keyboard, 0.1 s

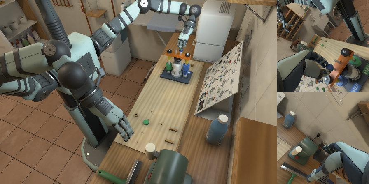R -108 466 279, 0 100 0, 82 0 -57, 81, tips 13 -10 103, 18 89 104, 3 90 105, -11 90 102. L 203 632 901, 0 100 0, 59 0 81, 11, tips 13 -26 104, 20 -50 106, 6 -50 106, -8 -34 55. Base. Camera 883, -7 75 66, 100 9 0

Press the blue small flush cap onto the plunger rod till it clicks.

L> x8 thumb 0 -1 0 index 0 2 0 middle 0 2 0
